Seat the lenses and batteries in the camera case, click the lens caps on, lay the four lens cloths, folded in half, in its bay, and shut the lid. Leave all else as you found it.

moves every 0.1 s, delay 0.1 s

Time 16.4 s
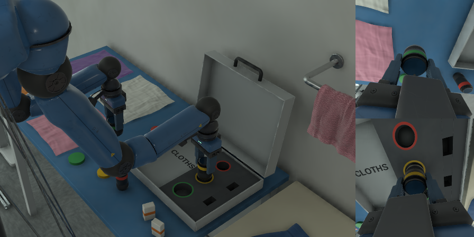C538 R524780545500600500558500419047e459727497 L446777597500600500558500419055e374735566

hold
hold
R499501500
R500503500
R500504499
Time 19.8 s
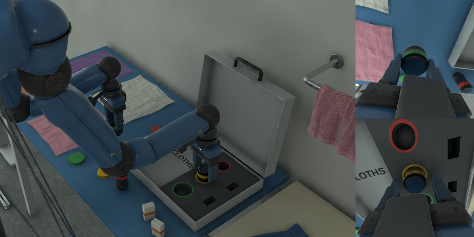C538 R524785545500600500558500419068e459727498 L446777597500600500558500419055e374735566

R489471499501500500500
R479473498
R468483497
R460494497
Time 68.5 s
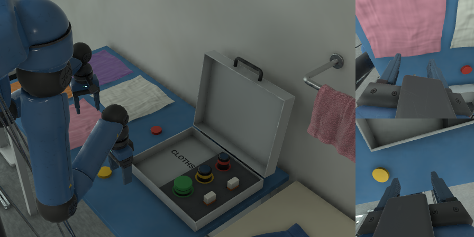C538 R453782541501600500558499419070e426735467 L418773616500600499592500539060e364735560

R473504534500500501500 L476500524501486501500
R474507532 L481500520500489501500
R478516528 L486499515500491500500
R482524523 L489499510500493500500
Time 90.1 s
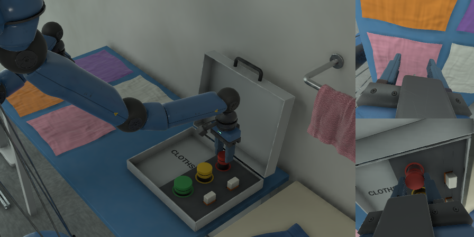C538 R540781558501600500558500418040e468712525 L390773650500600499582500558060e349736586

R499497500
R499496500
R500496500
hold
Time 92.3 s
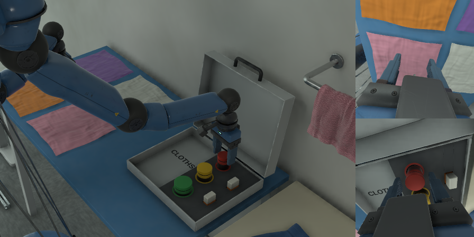C538 R540782558501600500558500418060e468712525 L390773651500600499582500558060e349736586

R500499500
hold
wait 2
R499492500 L502500498
R499485500500499500500 L504499496
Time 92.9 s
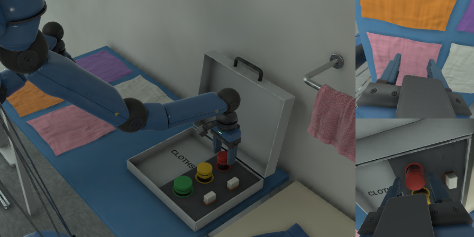C538 R540781558501600500558500418060e467712525 L390773650500600499582500558060e349736586

R497478500500498501500 L506499495
R493475501500497501500 L508499493
R485482503499492500500 L511499491
R477492505499486500500 L513499490
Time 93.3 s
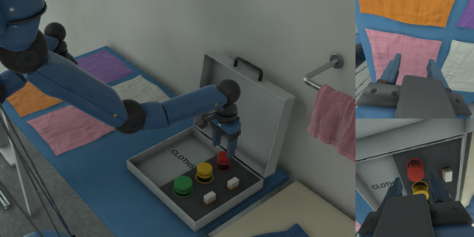C538 R538772559500600500562500421060e464715525 L394773648500600500582500558060e349736586

R473498507500484501500 L513499490500499500500
R473499507500485500500 L513499490
R473500507500485500500 L514499490
R473500507500484501500 L514499490
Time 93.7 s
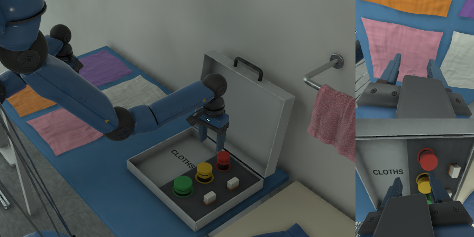C538 R526770562501600500578499438060e455721524 L400772643500600500581500559060e349736586

R474500507500484500500 L513499490
R473500507500485500500 L513499490
R473500506500485501500 L514499490
R473500506500484501500 L514499490
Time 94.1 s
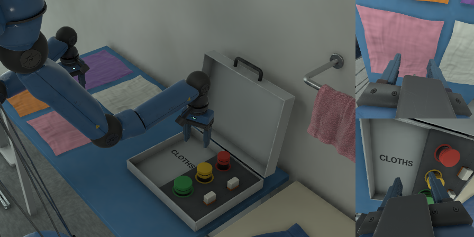C538 R514770565500600500591500458060e447725522 L406772639500600500581500559060e349736587

R473500507500484500500 L513499489500499500500
R474500507500485500500 L513499489
R474500507500485500500 L513499490
R473500507500485500500 L513499490
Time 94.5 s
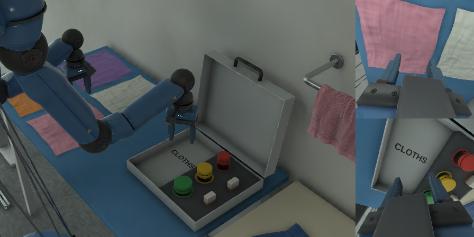C538 R502770568500600500598500482060e439729521 L412772634499600500581500559060e351736588

R473500507500485500500 L513499490
R474500507500484501500 L514499490
R474500507500484501500 L514499490
R473500506500485500500 L513499489500499499500
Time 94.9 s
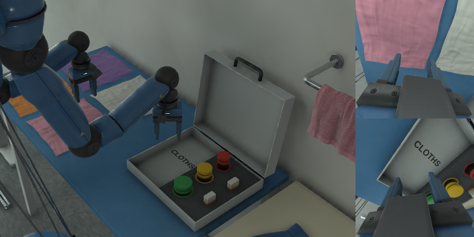C538 R491770572500600500600500506060e433731519 L418771629500600500581500559060e353735589

R473500506500485500500 L513499489
R473500507500485500500 L513499490
R473500507500485500500 L513499490
R474500507500484501500 L514499490
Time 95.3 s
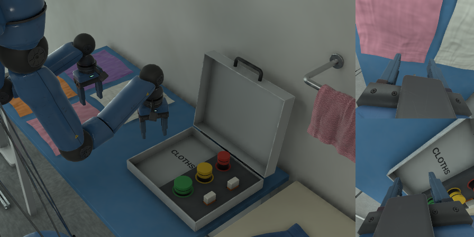C538 R478770575501600500596499529060e427733517 L424771624500600500580500560060e356735590

R474500507500484501500 L514499490
R475500507500485500500 L513499490
R477500505500487500500 L511499491500499500500
R480500504500489501500 L509499492
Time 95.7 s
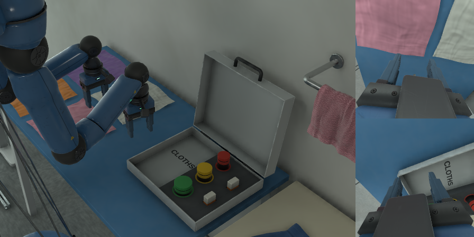C538 R467770578501600500586500551060e423734515 L430771620500600500580500560060e359735591

R486499504500492501500 L507499494
R490500503500494500500 L506499496
R494500501
R498500500
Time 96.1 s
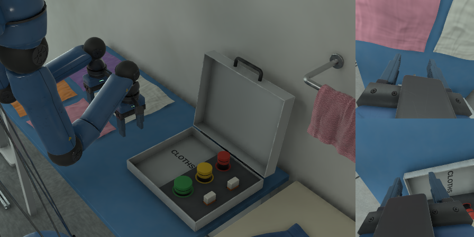C538 R461770580500600500579500561060e421734514 L432770618500600500579500561060e361735591

hold
hold
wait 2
B499502500
B496508500
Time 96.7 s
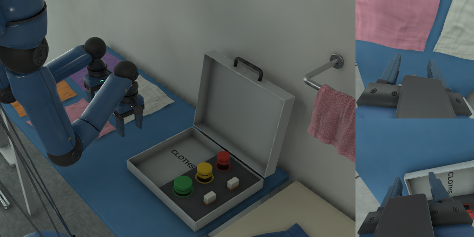C538 R461771580500600500580500561060e421734514 L432770618500600500579500561060e360735591

B492516500
B489524500
B485531500
B482536500
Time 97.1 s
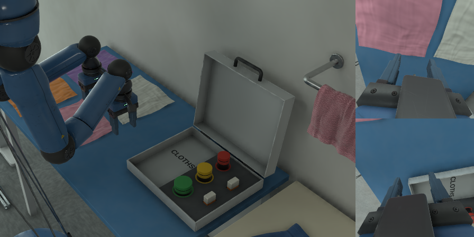C538 R452771585500600500580500561060e411734520 L423771623500600500580500561060e351735597

B481539500
B480541500
B480542500
B480541500
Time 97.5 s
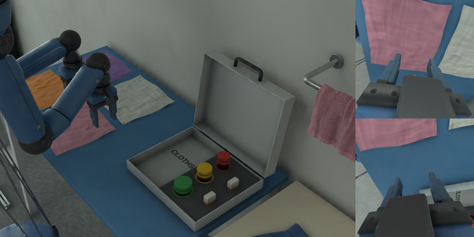C538 R434770595500600500580500561060e393734529 L405770633500600500579500561060e333735606

B482538500
B484534501
B487528501
B490521500
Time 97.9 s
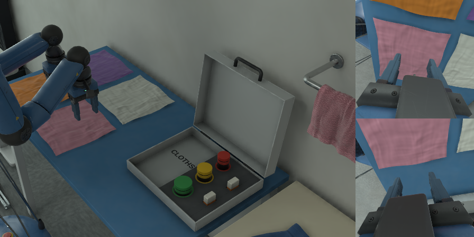C538 R418770604501600499579500561060e379734538 L389770642500600500579500561060e318735615

B493513499
B497505500
hold
hold
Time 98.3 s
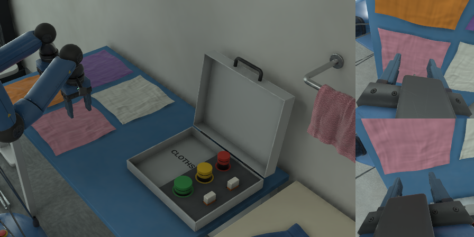C538 R415770605500600500579500561060e375734540 L386770643500600500579500561060e314735616

hold
hold
hold
hold
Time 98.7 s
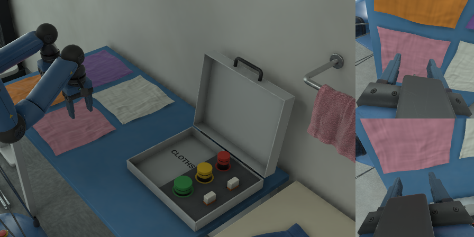C538 R415770605500600500579500561060e375734539 L386771643500600500579500561060e315735616

hold
hold
hold
R500504500e500504500 L500504500e500504500
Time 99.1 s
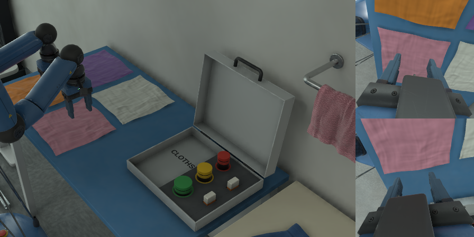C538 R415770605500600500579500561060e375734540 L386770643500600500579500561060e314735616

R500511500e500511500 L499511500e500511500
R499518500e500518500 L499519500e500518500
R500524500e499521499 L500524500e499521500
R500525500e499521499 L501524500e499521500
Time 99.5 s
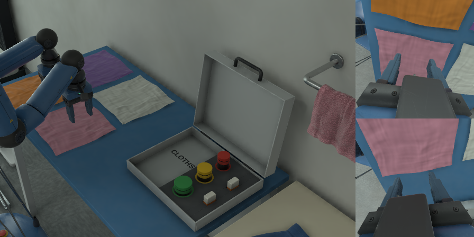C538 R415778605500600500579500561060e375741539 L386779643500600500579500561060e314742616

R500522500e500520499 L500522500e500520500
R500519500e500520500 L500519500e500520500
R500519500e500520500 L500519500e500520500
R500516500e501520501 L500516500e501520500
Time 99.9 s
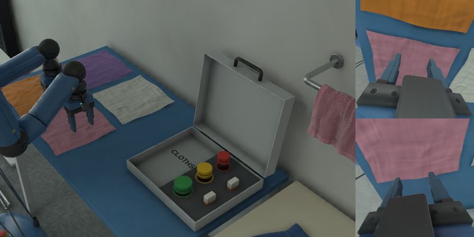C538 R415788605500600500579500561060e375750539 L386788643500600500579500561060e314751616

R500509500e501516502 L500509500e502516501
hold
hold
hold
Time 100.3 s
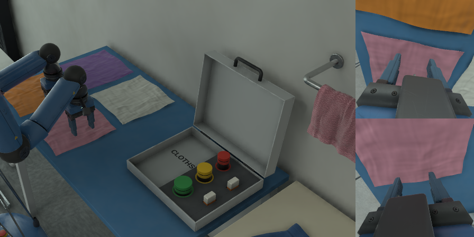C538 R415790605500600500579500561060e375754540 L386790643500600500579500561060e315755616

hold
hold
R500504500 L499504500
R500508500 L499508500
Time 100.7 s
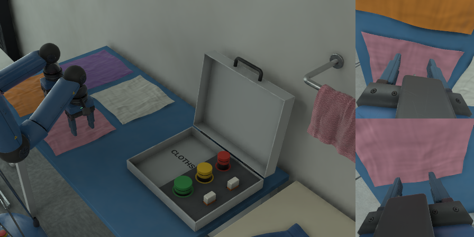C538 R415791605500600500579500561060e375754539 L386791643500600500579500561060e314755616

R500511500 L499511500
R500513501 L499514499
R499515500 L500515499500499500500
R499515500500499500500 L499515500
